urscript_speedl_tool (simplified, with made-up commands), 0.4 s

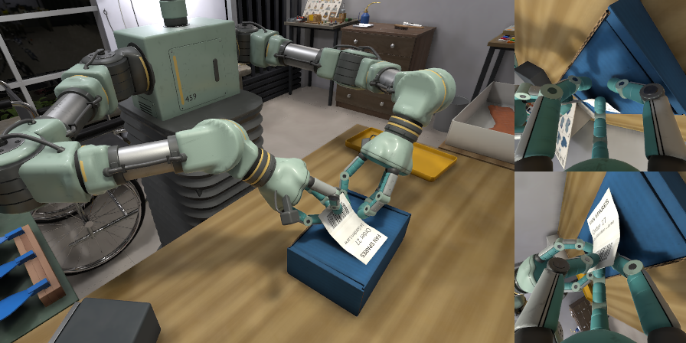R 117 369 417, 78 62 5, -57 68 47, 0, tips 0 -9 145, 5 2 146, -4 0 144. L 177 393 451, -47 82 -33, 68 57 45, 27, tips 0 20 146, 19 -11 147, -19 -11 147. Base. Camera 485, -3 56 83, 100 5 0

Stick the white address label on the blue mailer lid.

right: speedl(in_tool([-0.002, -0.023, -0.004, -0.14, -0.01, 0.10]), a=5)
right: rq_move(176)
right: set_thumb([0.000, 0.000, 0.000])
right: set_index([0.000, 0.000, 0.000])
right: set_middle([0.000, 0.000, 0.000])
left: speedl(in_tool([0.000, 0.000, 0.000, 0.00, 0.00, 0.00]), a=5)
left: rq_move(190)
left: set_thumb([0.000, 0.000, 0.000])
left: set_index([0.000, 0.000, 0.000])
left: set_middle([0.000, 0.000, 0.000])
set_base([0.000, 0.000, 0.000])
